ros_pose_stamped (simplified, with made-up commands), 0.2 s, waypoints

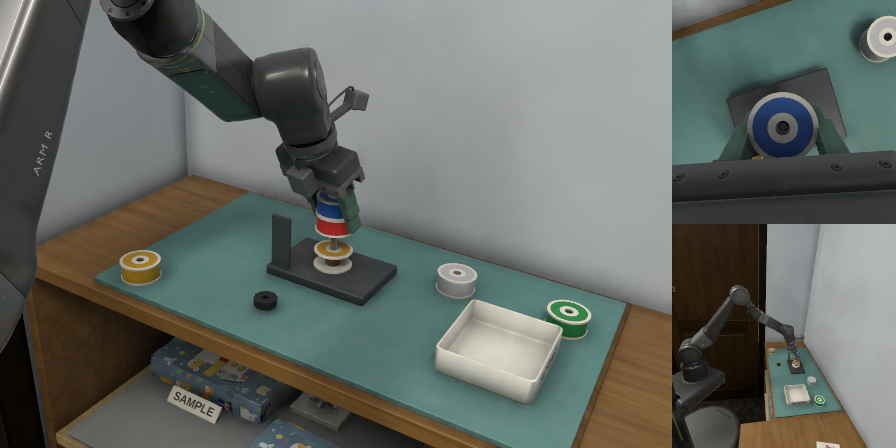R 484 -522 884, 16 -38 -91, -92 -38 0, 52. Base. Camera -321 -124 1311, 80 -40 -44, -42 -91 5
pose: {position: {x: 0.4839, y: -0.5221, z: 0.8837}, orientation: {x: 0.813, y: -0.542, z: 0.176, w: 0.118}}
gripper: {position: 0.0523}
base: {forward: 0.0000, left: 0.0000, turn_left: 0.000}

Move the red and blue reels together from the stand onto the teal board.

pose: {position: {x: 0.4838, y: -0.5220, z: 0.8605}, orientation: {x: 0.813, y: -0.542, z: 0.177, w: 0.118}}
gripper: {position: 0.0494}
base: {forward: -0.0001, left: 0.0001, turn_left: 0.000}
